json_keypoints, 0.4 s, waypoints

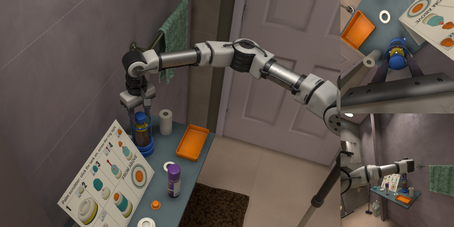R 868 49 185, -1 1 -100, 55 84 0, 51. Camera 514 788 1037, 22 -66 -72, -95 -31 0
{"arm": {"points": [869.2, 48.5, 305.2, 848.7, 19.5, 185.2, 887.6, 78.7, 185.2]}}

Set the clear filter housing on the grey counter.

{"arm": {"points": [869.7, 49.0, 303.0, 853.9, 43.6, 183.2, 882.3, 55.3, 182.9]}}
